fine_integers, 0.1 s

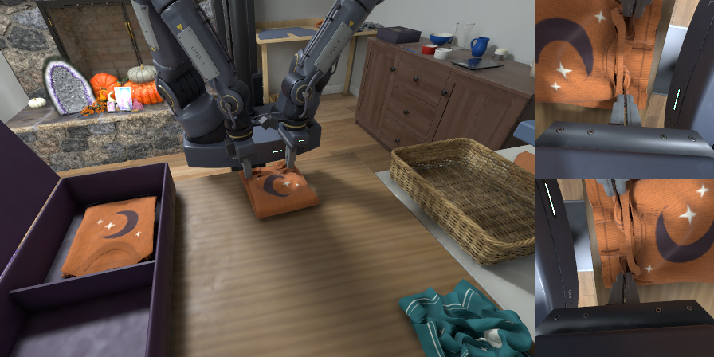R 271 -54 31, 0 7 -100, 100 7 0, 2. L 262 75 31, 0 -7 -100, -100 -7 0, 3. Base. Camera 888 -129 485, -77 17 -61, 23 97 -3
27097,-5359,3111,-21088,-22550,-789,214,26166,7535,3079,22546,-21078,795,259,0,0,0

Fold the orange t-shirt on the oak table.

27158,-5321,3275,-21086,-22547,-775,1713,26208,7564,3238,22562,-21063,771,1758,-11,-22,-1
